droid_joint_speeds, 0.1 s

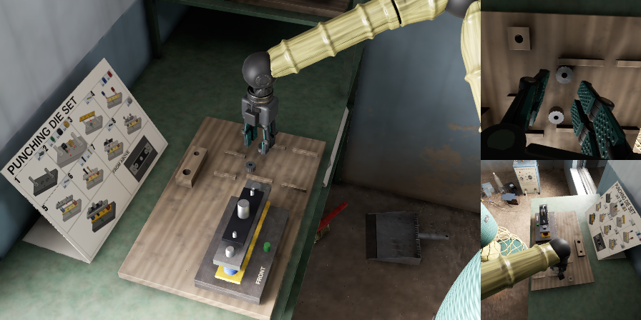R joints 147 44 23 105 -56 -66 -49, 705 -377 73, 0 0 -100, -98 20 0, 42. Torso joints 494. Camera 354 596 1080, 27 -64 -72, -93 -37 -1

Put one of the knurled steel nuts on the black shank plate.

[-0.07, -0.01, -0.05, 0.04, -0.05, 0.13, 0.03, 0.62, 0.000]
